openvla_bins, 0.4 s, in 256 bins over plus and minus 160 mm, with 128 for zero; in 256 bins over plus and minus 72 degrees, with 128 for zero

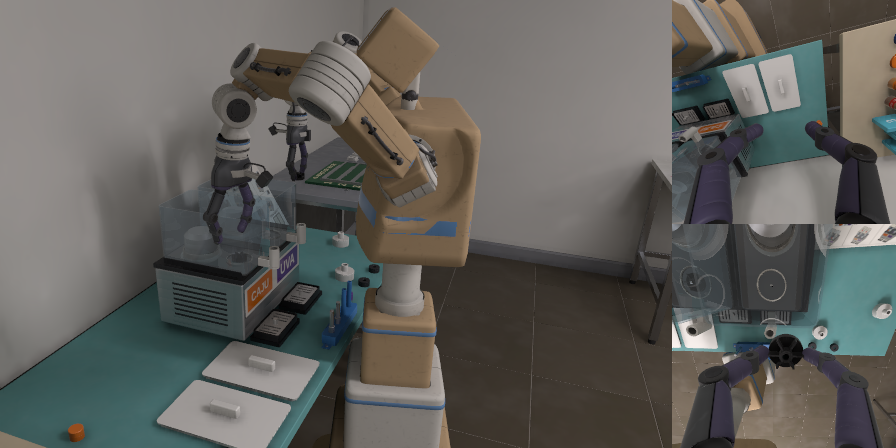R -114 -149 1609, -2 93 38, 34 -35 87, 37, tips 0 -25 146, 0 29 146. L -199 12 1020, -11 91 41, -50 30 -81, 48, tips 0 33 146, 0 -32 146. Base. Camera 868, 3 -93 -37

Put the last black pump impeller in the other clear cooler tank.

65 134 127 128 127 127 45 128 128 128 128 128 128 128 128 128 128 128 128 99 128 128 128 128 128 128 128 128 128
